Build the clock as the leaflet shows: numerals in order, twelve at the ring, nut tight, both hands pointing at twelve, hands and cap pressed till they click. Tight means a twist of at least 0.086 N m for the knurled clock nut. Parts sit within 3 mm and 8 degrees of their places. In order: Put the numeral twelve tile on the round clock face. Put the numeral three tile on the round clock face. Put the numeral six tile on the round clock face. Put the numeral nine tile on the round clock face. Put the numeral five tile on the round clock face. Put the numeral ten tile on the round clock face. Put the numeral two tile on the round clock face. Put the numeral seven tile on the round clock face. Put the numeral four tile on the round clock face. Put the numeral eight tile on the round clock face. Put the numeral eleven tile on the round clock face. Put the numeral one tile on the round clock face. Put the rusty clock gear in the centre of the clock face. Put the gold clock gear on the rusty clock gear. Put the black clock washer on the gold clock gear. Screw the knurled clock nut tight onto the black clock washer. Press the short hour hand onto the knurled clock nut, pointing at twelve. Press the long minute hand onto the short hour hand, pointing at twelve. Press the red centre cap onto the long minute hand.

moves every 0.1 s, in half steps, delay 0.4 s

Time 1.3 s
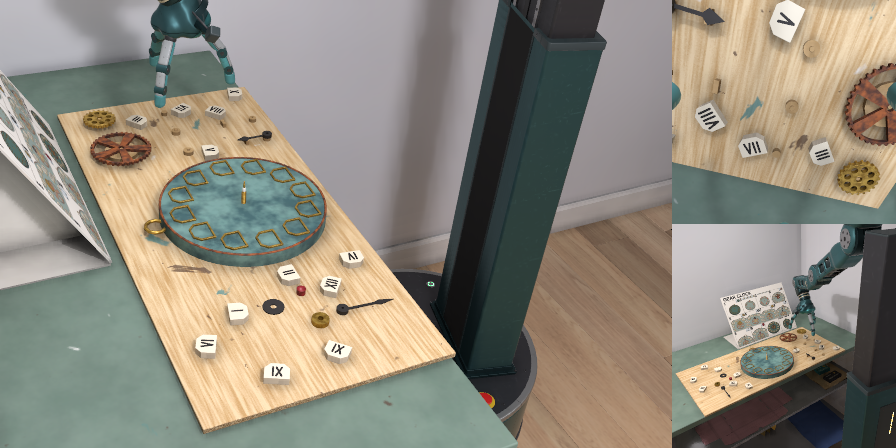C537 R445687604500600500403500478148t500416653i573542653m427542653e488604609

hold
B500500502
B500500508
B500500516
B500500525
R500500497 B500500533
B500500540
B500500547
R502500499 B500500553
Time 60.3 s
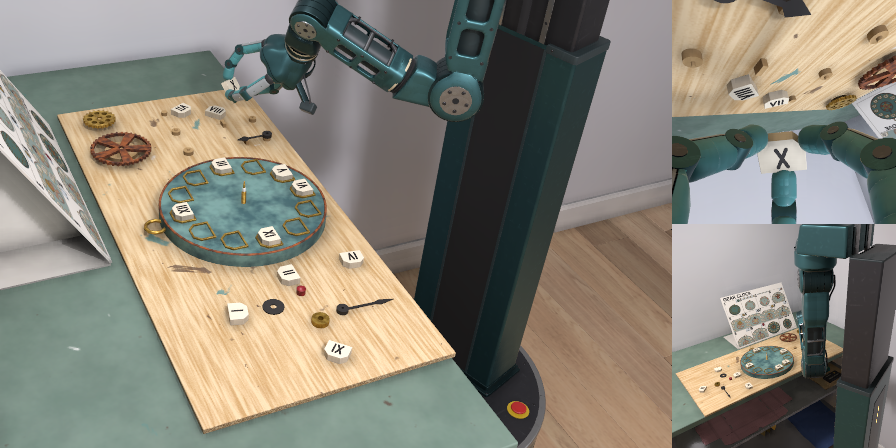C537 R469692608423561521437434459027t500478652i518510652m480511652e562670583

R510486381391538489500
R508488380397540473500
R508492380401542460500
R505494381418548446500
R504500387436550433500
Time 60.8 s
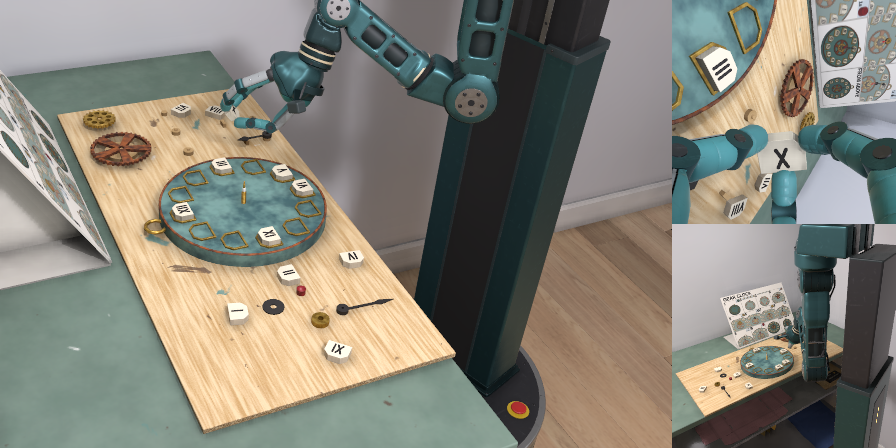C537 R471686577419558497449431552027t500478652i518510652m480511652e568670582

R503506394458552424500
R503512398476554420500
R501524397499554419500
R501538394515552418500
R502552409520536440500
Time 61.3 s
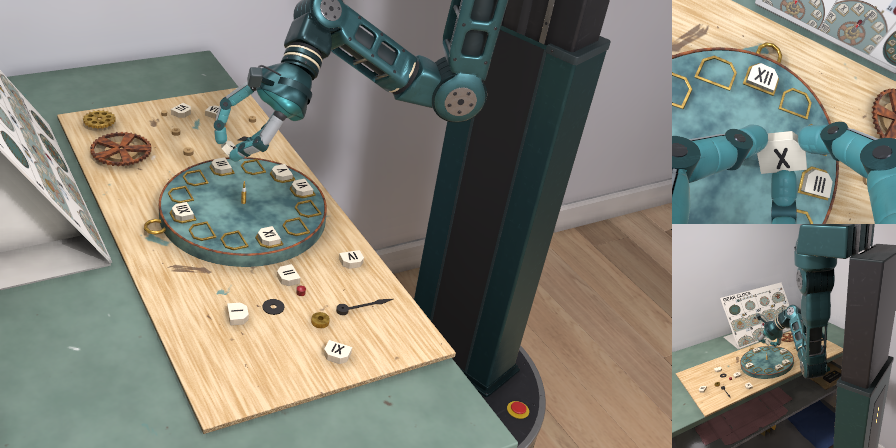C537 R474686544449584481478509597027t500478652i518510652m480511652e557670581

R504566437514516469500
R505560469
R505538491
R502518501
hold
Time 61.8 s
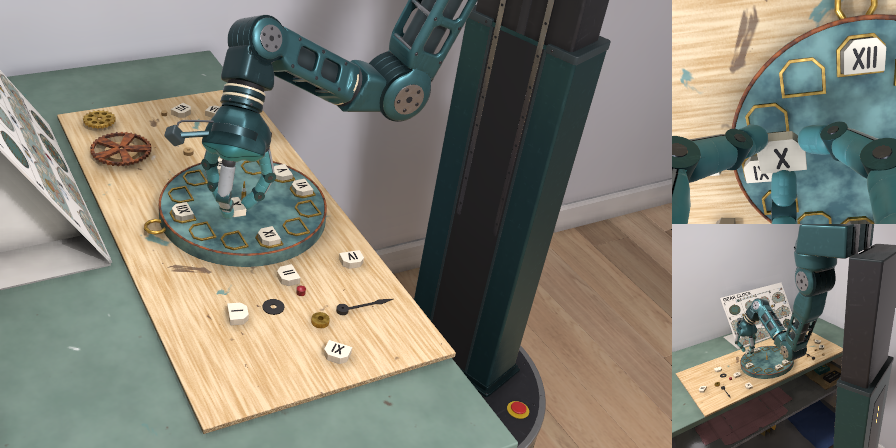C537 R475698521499600500519500598027t500478652i518510652m480511652e534664567

hold
hold
R498506499500498500500
R497510501500496500500
R497512501
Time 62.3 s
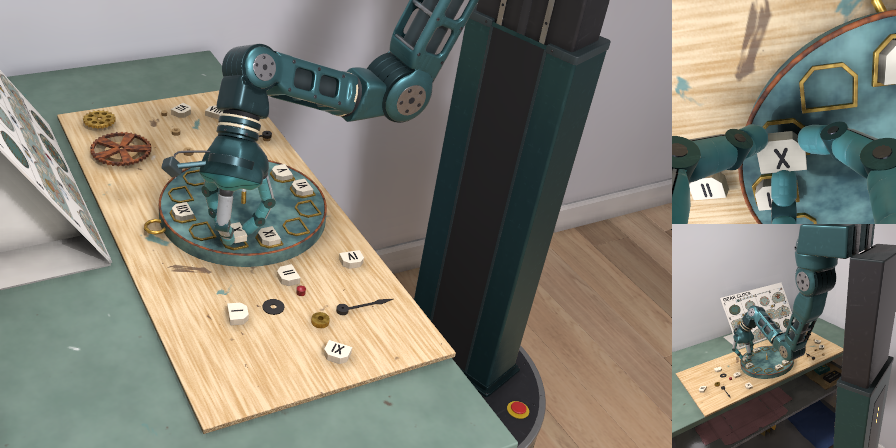C537 R476703520500600500519500598027t500478652i518510652m480511652e535664567

R499510502
R500508500
hold
hold
R500498500t500503499i496497498m504497498
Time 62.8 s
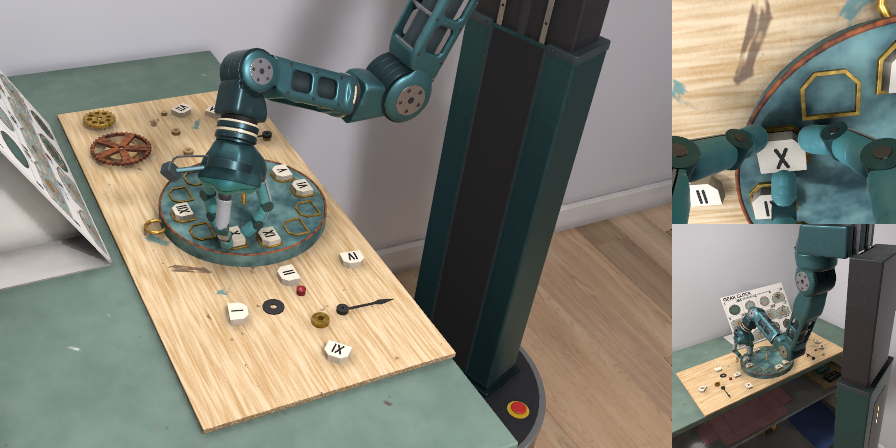C537 R475706520500600500517500598027t500478652i518510652m480511652e535664567

Rt500501499i499499499m501499499
R500498500t500499500i501500500m499500500
Rt500499500i501501500m499501500
Rt500498500i502501500m499501500
R500498500t500497500i502501500m498501500
R500492500t500494500i506503500m495503500
R500484500i506504500
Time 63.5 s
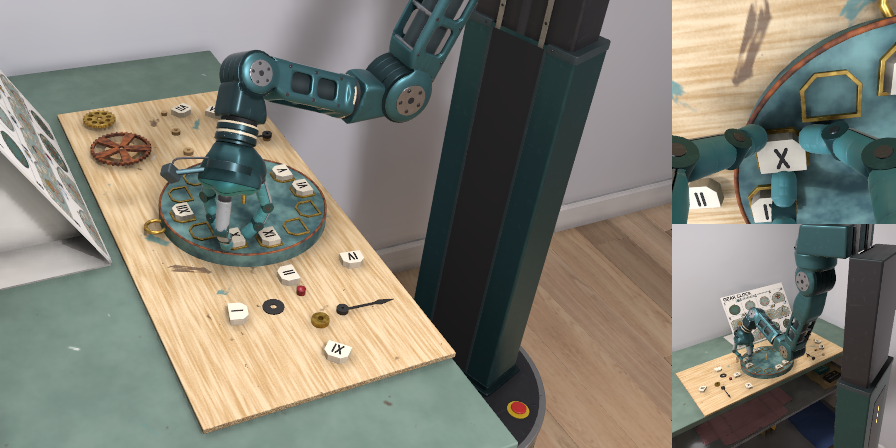C537 R475706520500600500517500598029t500477652i519511652m479512652e535664567

R500478500
R505476496500498500500
R527474482500490500500t500499500
R555480468501480498500
R578494455501470498500
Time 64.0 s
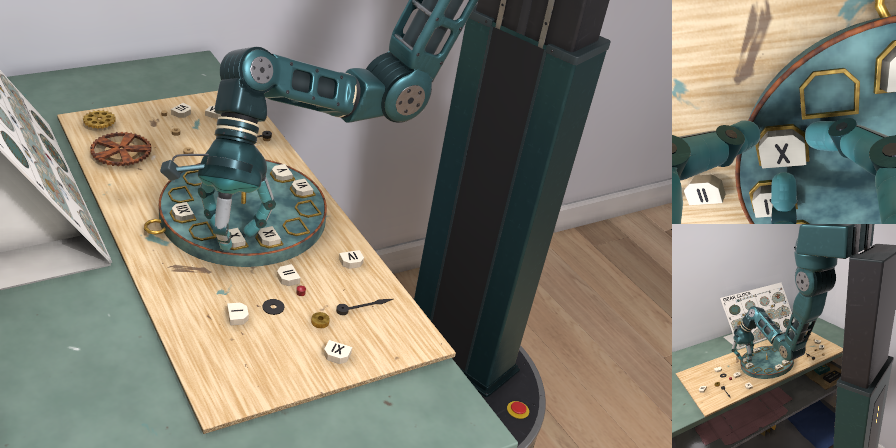C537 R475704520499600500517500598040t500471652i524514652m475514652e535664567

R585512449500466500500
R575528455500470500500
R555538468501478498500
R530536482499486497500
R511528492
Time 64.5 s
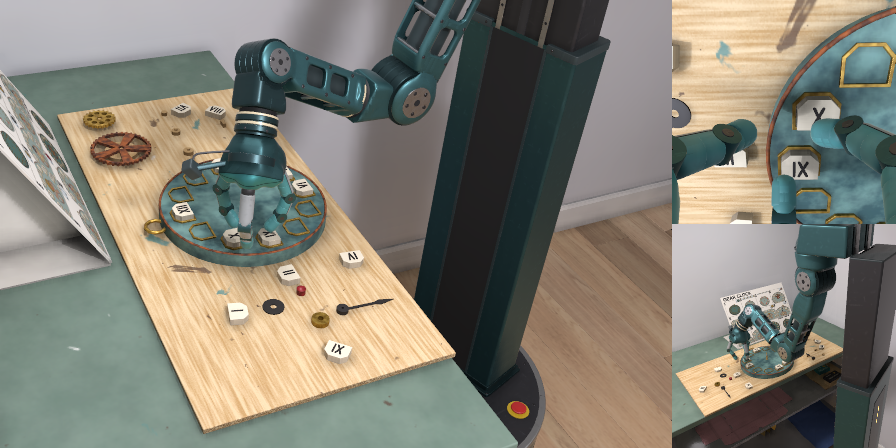C537 R488700513500600500501500600044t500470652i526515653m474515652e540665565

R503514499
hold
hold
hold
R500516500t500502500i497499500m502499500
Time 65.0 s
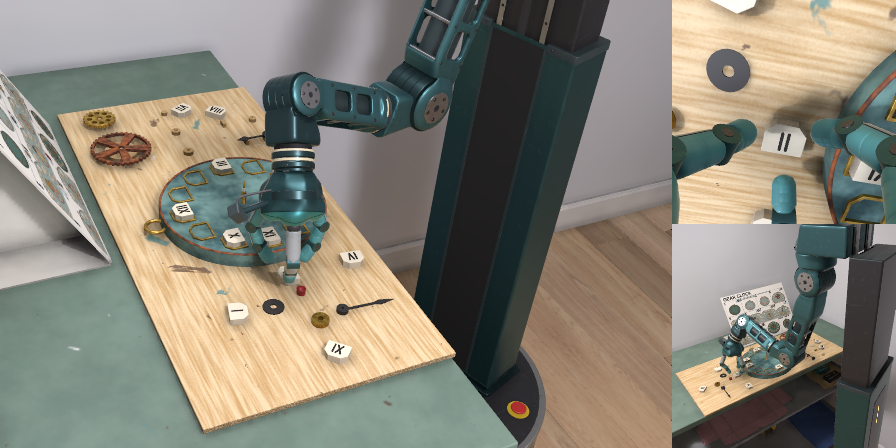C537 R497707507500600500487500599044t500470652i526515653m474515652e544666565

R500528500t500504500i496497500m504498500
R500522500t500504500i496497500m504498500
R500508500t500504500i495497500m504498500
Rt500504500i495497500m504498500
Rt500504500i495497500m504498500
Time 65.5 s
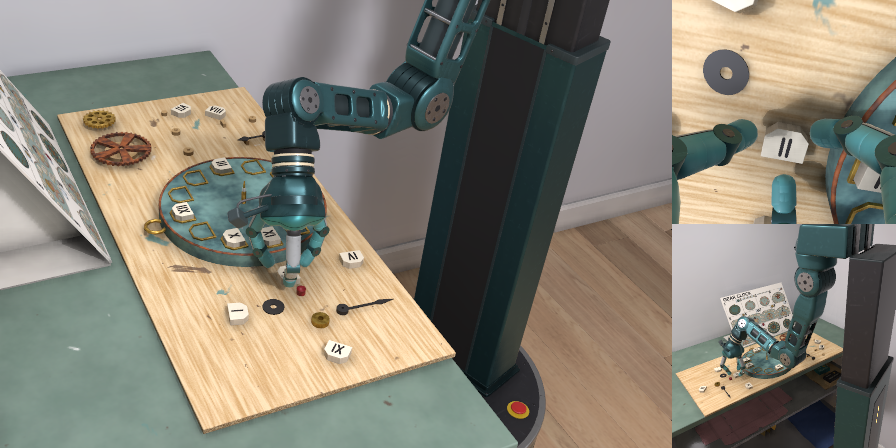C537 R498711507501600500487500599040t500472652i524514653m475514652e544666566

R500498500t500504500i495497500m504498500
Rt500501500i497498499m502499499
R500492500t500504498i493496496m506496497
R500482500t500505497m507496496
R495460506500502500500
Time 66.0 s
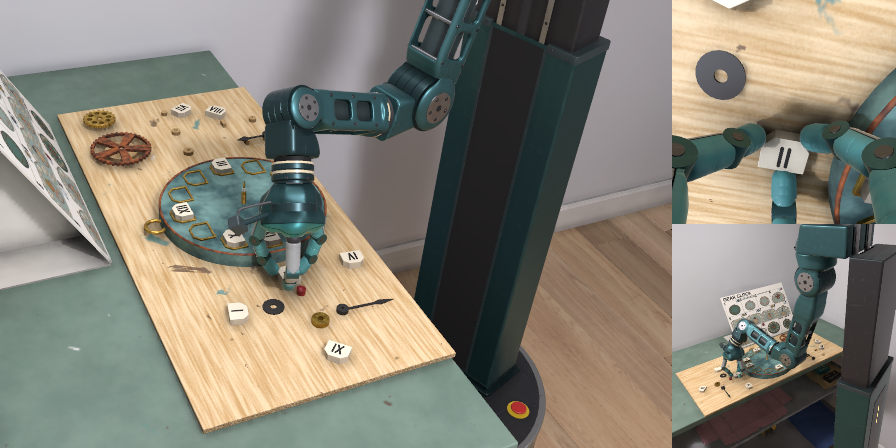C537 R498712507500600500487500599029t500477653i519511653m480512653e544667566

R487440516t500502499i496498498
R469424538500502500500t500501500i497498499m505497498
R451422560t500502500i496498499m506496498
R438434581498500504500t500503499i495498498
R430450592495498509500i494497497m507496497
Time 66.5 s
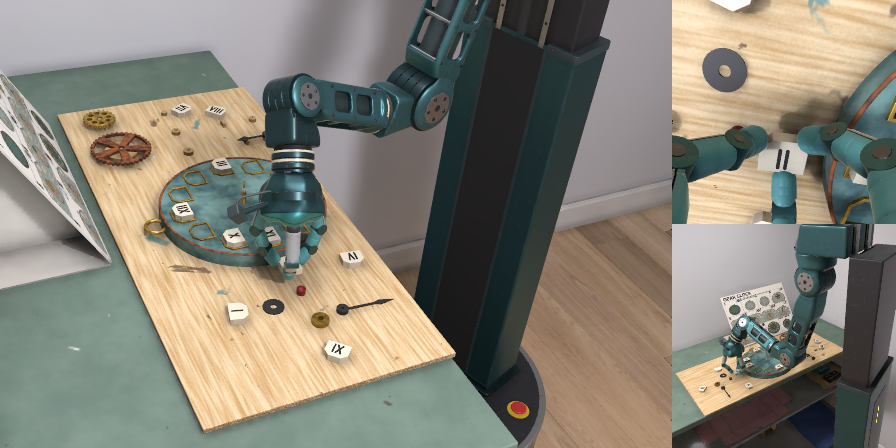C537 R497706507500600500488500599027t500478651i517510652m480512652e544666566

R424466598494496515500i494497497
R424478598494496520500m508495497
R423494600497496519500m507496497
R423508600500496513500t500502499i495498498m506496497
R425526596504496505500t500501500i496499499m505497498
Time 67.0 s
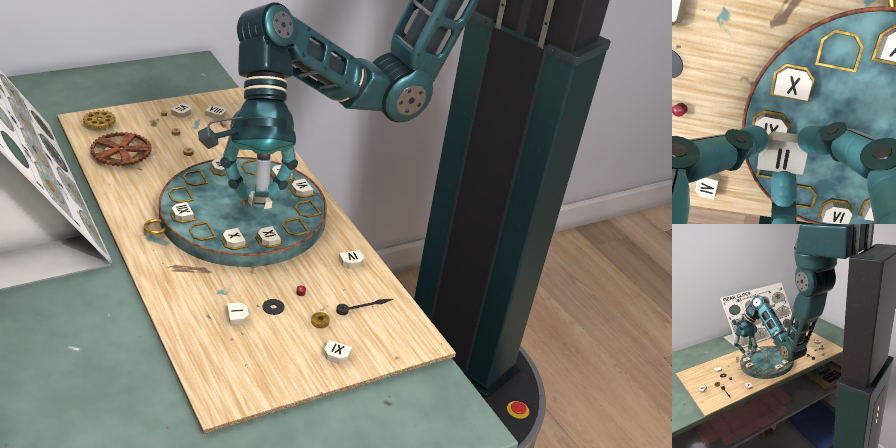C537 R480688528494600496487503599026t500479651i517510652m480512652e534664570

R430542588506498497500i496499499
R444560565509500482500i495498498m506496498
R463566542509502473500t500502499i494498497m507496497
R484550519507502479500t500503499i493498497
R495532506505502491500i494498498
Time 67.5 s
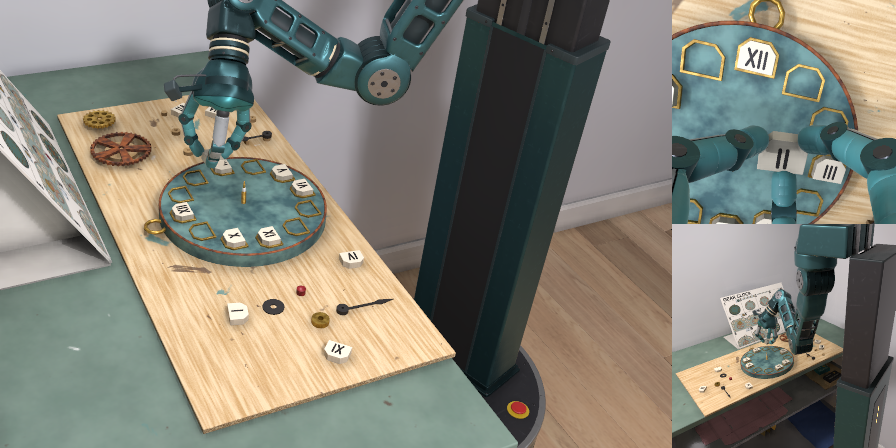C537 R461692554486599495483502599027t500479652i518510652m480511652e526662579

R500514500i494498498
Rt500501499i496500499m505497498
Ri496500499
Rt500502499i496500498
R500500500500502500500i496500499m506496498
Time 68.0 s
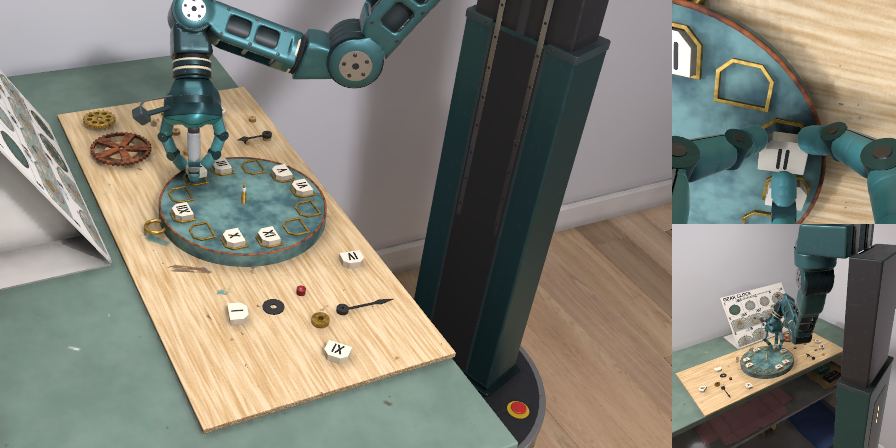C537 R456704559501600500485500599027t500478652i517510652m480512652e518657580

R498502499500508500500i496500499
R496504500500514500500i496500499
R497506501500512500500i496499498m506496497
R500508500i496500498
R500510500i496500499
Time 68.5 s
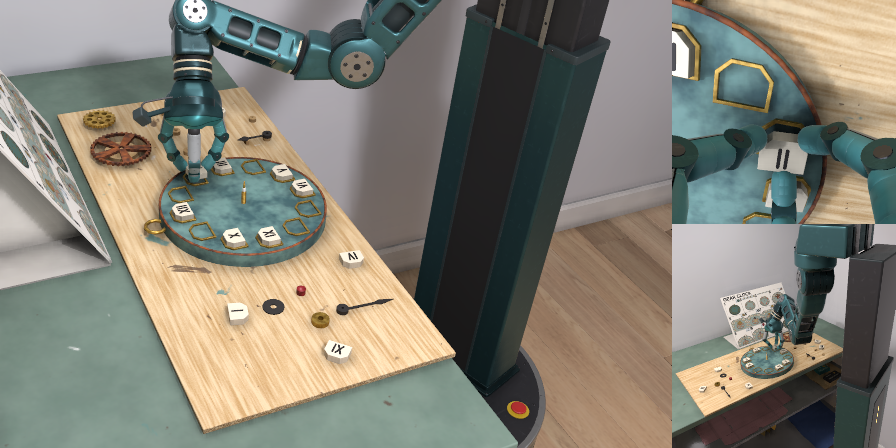C537 R456704559500600500487500599027t500478652i518510652m480512652e519658580

R500510500i496500499
R500506500i496500499
Ri496500499
Ri496500499
Ri496500499
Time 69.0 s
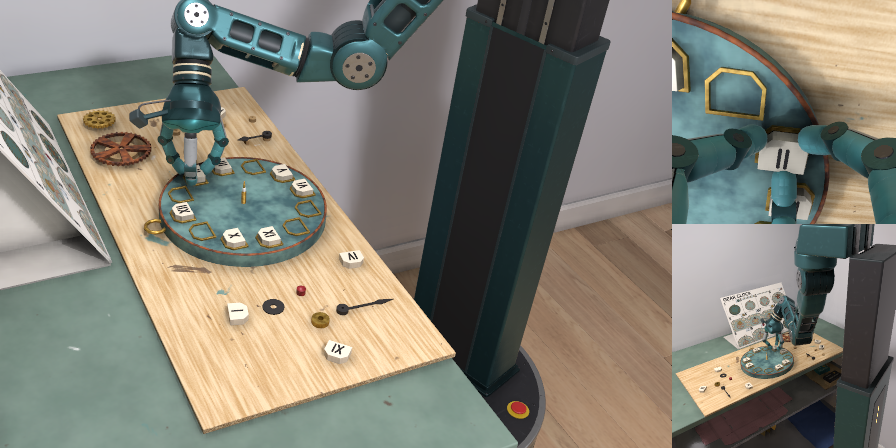C537 R456706559500600500492500600027t500477652i518510652m480511652e519658580

Rt500501500i497500499m505497498
Ri499500500m502499500
R500498500t500499500i501500500m499500500
Rt500499500i501501500m499501500
Rt500498500i502501500m499501500
R500498500t500497500i503501500m498501500
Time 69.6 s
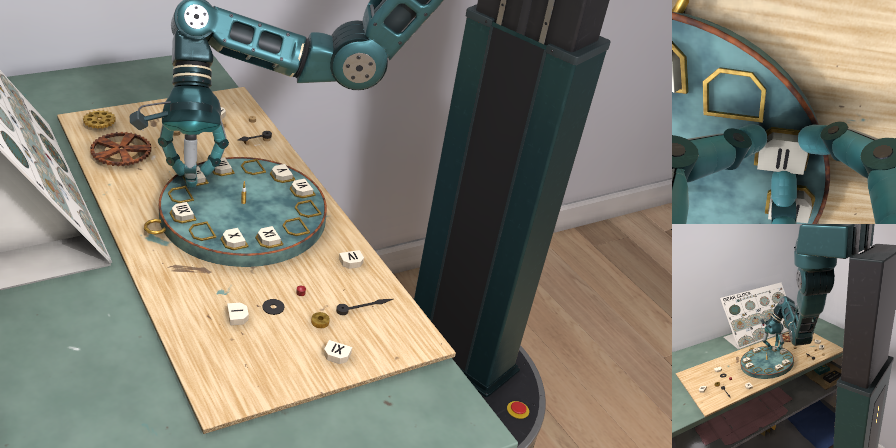C537 R456706560500600500492500600028t500477652i518510652m480512652e519658580

Rt500495500i506504500m496503500
R500492500
R500484500t500497500i505503500
R500476500
R499472506500502500500
